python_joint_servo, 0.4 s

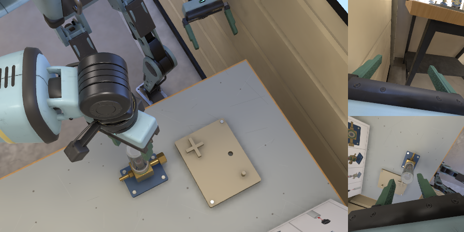R joints 135 45 -100 108 -79 88 127, 490 -212 1065, 10 1 -99, -91 -40 -10, 52. L joints -32 4 -3 120 -50 12 -136, 256 198 738, 92 -25 -29, -27 -96 -4, 110. Torso joints 435. Camera 742 -283 1789, -32 21 -92, 61 79 -3
right.servo_j([2.354, 0.793, -1.740, 1.877, -1.379, 1.531, 2.223])
right.gripper.move(0.052)
left.servo_j([-0.557, 0.072, -0.055, 2.101, -0.875, 0.213, -2.371])
left.gripper.move(0.110)
torso.move(0.435)

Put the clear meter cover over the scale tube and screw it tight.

right.servo_j([2.411, 0.885, -1.677, 2.017, -1.484, 1.466, 2.154])
